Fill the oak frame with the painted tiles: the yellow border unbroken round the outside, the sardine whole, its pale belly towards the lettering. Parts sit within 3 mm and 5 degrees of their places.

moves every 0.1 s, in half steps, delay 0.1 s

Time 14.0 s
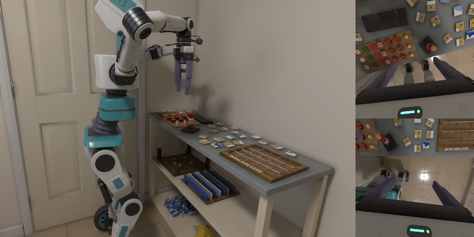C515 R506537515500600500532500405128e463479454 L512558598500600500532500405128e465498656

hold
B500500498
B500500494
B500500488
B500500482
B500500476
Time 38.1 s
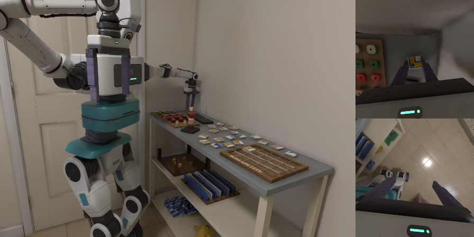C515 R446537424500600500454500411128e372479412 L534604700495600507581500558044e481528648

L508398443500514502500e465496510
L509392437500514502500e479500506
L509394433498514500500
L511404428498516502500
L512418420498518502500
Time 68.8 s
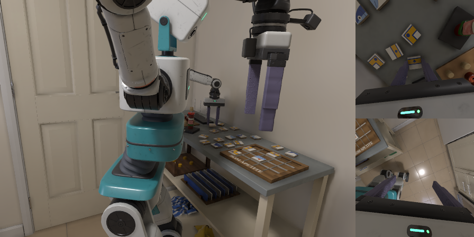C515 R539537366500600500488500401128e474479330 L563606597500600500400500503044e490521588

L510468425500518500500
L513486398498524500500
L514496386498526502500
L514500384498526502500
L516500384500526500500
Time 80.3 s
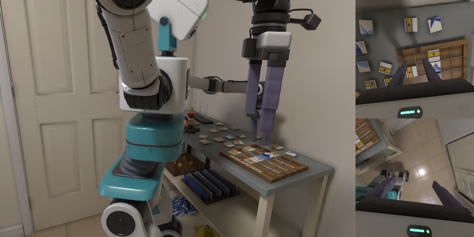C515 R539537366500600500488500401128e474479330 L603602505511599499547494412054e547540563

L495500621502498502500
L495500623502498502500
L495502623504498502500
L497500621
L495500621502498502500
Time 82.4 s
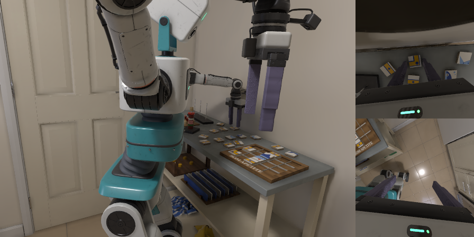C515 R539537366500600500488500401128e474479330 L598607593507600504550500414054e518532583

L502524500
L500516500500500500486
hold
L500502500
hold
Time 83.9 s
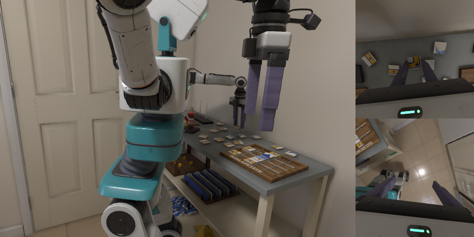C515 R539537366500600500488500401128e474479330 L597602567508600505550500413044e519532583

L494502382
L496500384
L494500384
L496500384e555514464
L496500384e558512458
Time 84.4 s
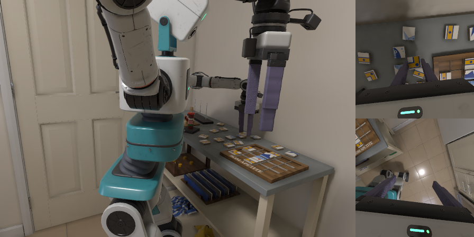C515 R539537366500600500488500401128e474479330 L596602534508600505550500413044e530537577

L494500384e559514451
L496500384
L496500384
L496498384498502500500
L496500384
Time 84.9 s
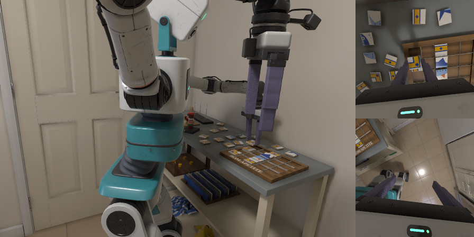C515 R539537366500600500488500401128e474479330 L595602501507600505549500413044e547541562

L494500384
L494500382e547506411
L496500384e542500405
L496500384e536500400
L494500386
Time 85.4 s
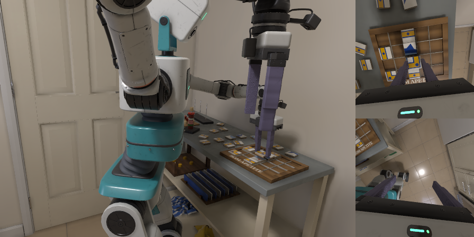C515 R539537366500600500488500401128e474479330 L594602468507600505549501413044e562544538

L495504400
L498508422
L499512450
L499512472
L499508488
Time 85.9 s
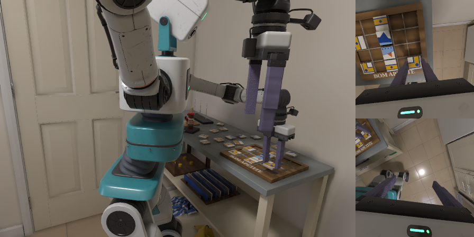C515 R539537366500600500488500401128e474479330 L593604446507600504549500413044e566545514

hold
L500500500
hold
hold
L500510500
L500522500
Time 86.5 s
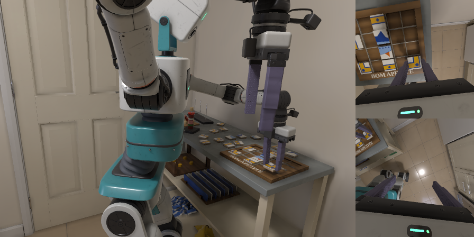C515 R539537366500600500488500401128e474479330 L593605446508600504549500413044e566546514

L500522500
L500514500500500500510
L500506500
hold
hold
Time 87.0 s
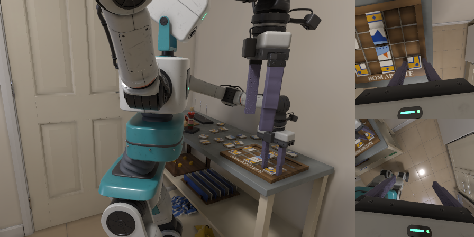C515 R539537366500600500488500401128e474479330 L593609446508600504549500413054e565547514

L500498500
L500486500
L498472504
L486468522498500502500
L471472545498502504500e498488557
L456484575497502506500
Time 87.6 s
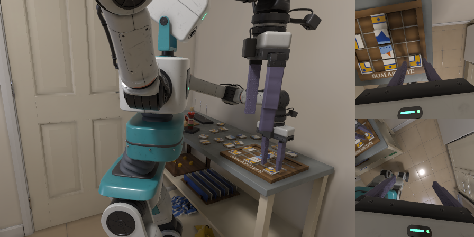C515 R539537366500600500488500401128e474479330 L592604447507600504549500413054e566546517

L444494594497502508500
L436500601497502508500
L434502601497502510500
L435502603497502510500
L435502603497502510500
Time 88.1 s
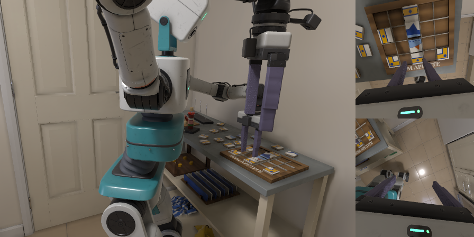C515 R539537366500600500488500401128e474479330 L575602475500600499547499412054e554547550

L435502603497502510500
L436500601497502510500
L436500601497502510500
L436502601497502510500
L437502603497502510500
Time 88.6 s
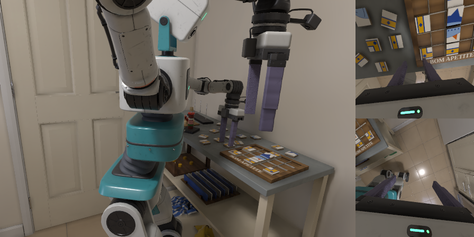C515 R539537366500600500488500401128e474479330 L558602500493600495545499411054e535542573

L438502599497502510500
L447512584499502508500
L459524567499502506500
L472524543
L485516526500500504500
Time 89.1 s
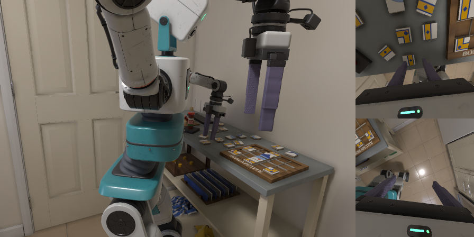C515 R539537366500600500488500401128e474479330 L543605524486599492543499410054e505527587

hold
L500502504
hold
L500500500
L500502500
L500512498
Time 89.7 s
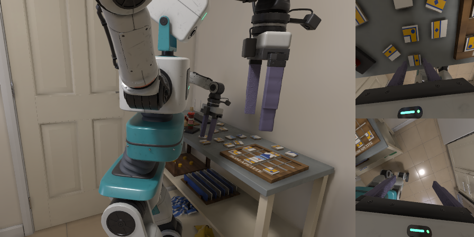C515 R539537366500600500488500401128e474479330 L540607528484598492543500410054e502525588

L500522498
L500522500
L500516500500502500486
hold
hold
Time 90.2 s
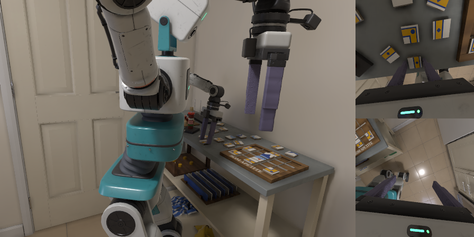C515 R539537366500600500488500401128e474479330 L540611528484598493543500410054e503527588

hold
hold
L500500500
L500498500
L500486500500500500494
L502470498
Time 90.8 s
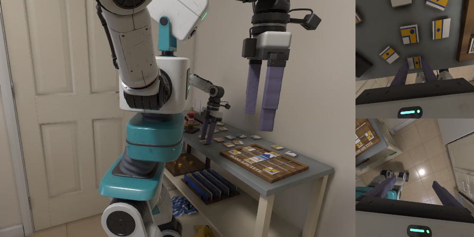C515 R539537366500600500488500401128e474479330 L540611528484598493543500410044e503527588

L514460482500498500500
L530458463
L552472436
L569488414500498500500e616560456
L576498405e622550439
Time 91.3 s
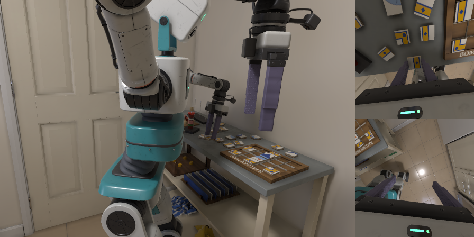C515 R539537366500600500488500401128e474479330 L549602517484598492544500410044e521536582

L578500405500498498500e611544428
L576500405e600538419
L576500405498498498500
L576500405
L576500403500498498500
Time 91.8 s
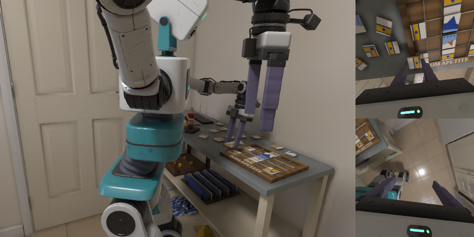C515 R539537366500600500488500401128e474479330 L569602493484598492545501411044e544544564

L576500405500496498500
L578500405
L578502405498498498500
L577502407
L566504419500498496500
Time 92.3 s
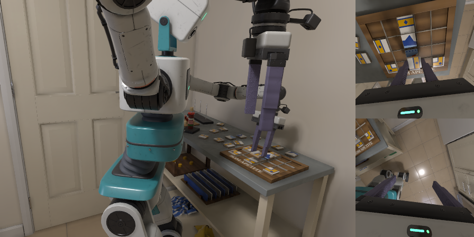C515 R539537366500600500488500401128e474479330 L593602464483598492547501412044e564545528

L556508436500498496500
L538512458
L522512478
L509510491
hold
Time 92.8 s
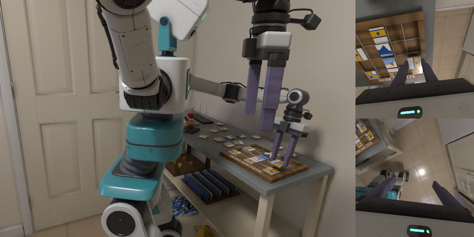C515 R539537366500600500488500401128e474479330 L604604452484598492548501412044e566544514

hold
hold
L502512502
L502522502
L500522500
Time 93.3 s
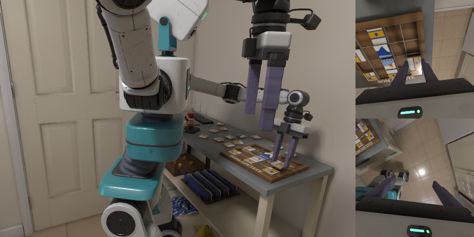C515 R539537366500600500488500401128e474479330 L604605451485599492548500412044e566544514

L500514500500500500510
L500508500e500496502
hold
hold
L500496500
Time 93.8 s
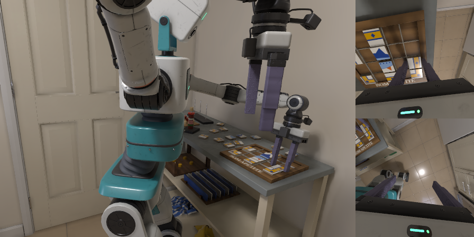C515 R539537366500600500488500401128e474479330 L604609452485598492548500412054e566545514

L500484500
L498472504
L487468526502500498500
L475472553502502496500
L460484583502502496500
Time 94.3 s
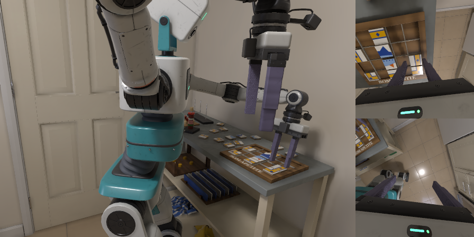C515 R539537366500600500488500401128e474479330 L602603455486599493548500412054e566543522

L449496604503502494500
L446502612505502493500
L444502615504502496500e450496614
L444500615504504496500e440488613
L444500615506504495500
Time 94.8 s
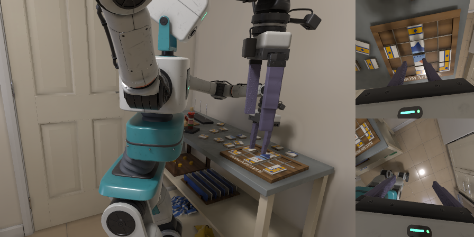C515 R539537366500600500488500401128e474479330 L589602481492600495546499411054e556545548

L444502615505502493500
L445504610503502494500
L454516595504502496500
L466528574504502498500
L477526549
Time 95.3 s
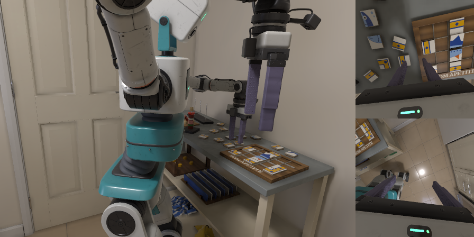C515 R539537366500600500488500401128e474479330 L574603511500600499544499410054e533540575

L487516528
L495508511
hold
L500500500
hold
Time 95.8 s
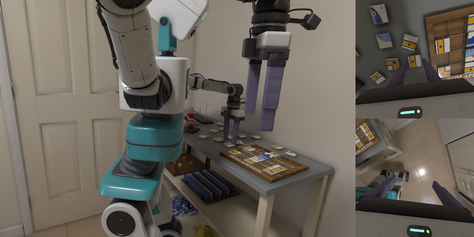C515 R539537366500600500488500401128e474479330 L570607518500600500544500410054e526538579

L500502500
L500512500
L500520500
L500520500
L500516500500500498500
hold
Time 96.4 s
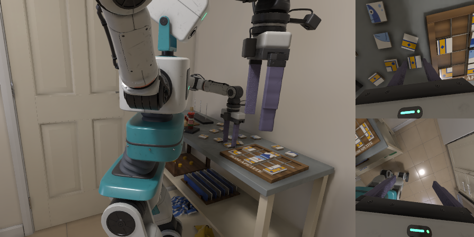C515 R539537366500600500488500401128e474479330 L570611518499600500544500410054e526539579

hold
hold
L502500500500500500486
hold
L500500500
hold
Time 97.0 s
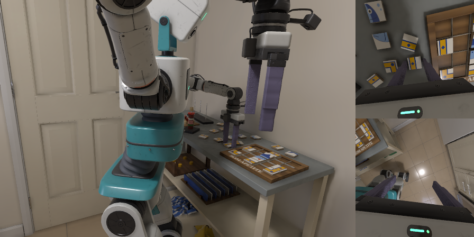C515 R539537366500600500488500401128e474479330 L571612518500600500544500410046e526540579

hold
hold
L500492500500500500494
L500478500
L503466490
L511460473
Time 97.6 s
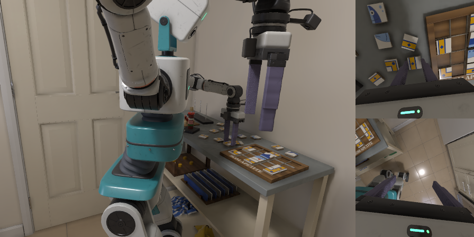C515 R539537366500600500488500401128e474479330 L571608518500600500544500410044e526539579

L521466450500498502500
L530478426500494502500e573514446
L532492418500494500500e572514440
L528506427500496498500
L521512448500496498500
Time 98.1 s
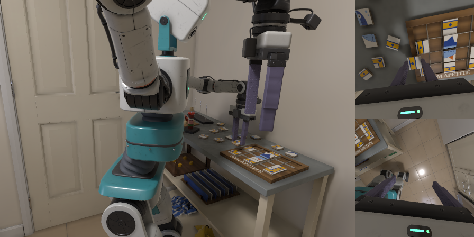C515 R539537366500600500488500401128e474479330 L578602501499600500547500412044e541542568

L513512468
L506510483
hold
hold
hold
L500510500
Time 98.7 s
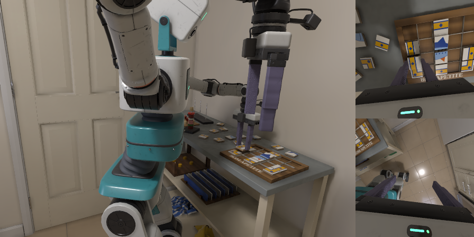C515 R539537366500600500488500401128e474479330 L580605495500600500548500412044e547544562

L500522500500498500500
L500522500
L500514500500500500510
L500506500
hold
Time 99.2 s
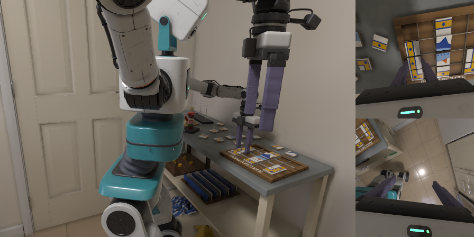C515 R539537366500600500488500401128e474479330 L580609495500600500549500413044e546546562

hold
hold
hold
L500498500
L500486500
L498472504
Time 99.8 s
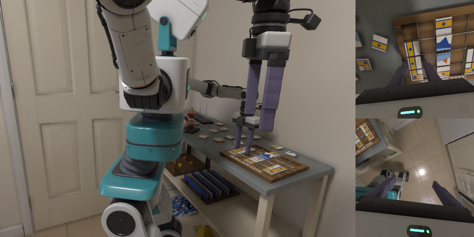C515 R539537366500600500488500401128e474479330 L580609495500600500549500413054e546546562

L491466525500502500500
L477470553
L465482584500504500500
L453496608500506500500
L450500616500506500500
